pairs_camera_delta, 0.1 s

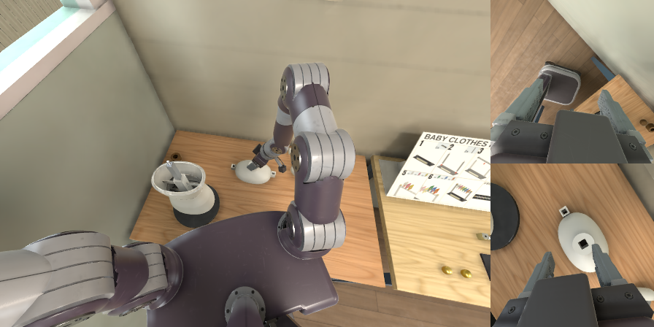R 43 -8 877, -36 29 89, 54 -71 45, 64. L -452 390 467, -3 51 86, -40 -79 46, 94. Base. Camera 908, 0 -50 -87

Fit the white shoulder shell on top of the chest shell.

R: position x=+16 y=+5 z=+21 rotation rx=-1.0 ry=+7.0 rz=+5.2 | L: position x=+0 y=+0 z=+0 | base forward=+0 left=+0 turn_left=+0.0
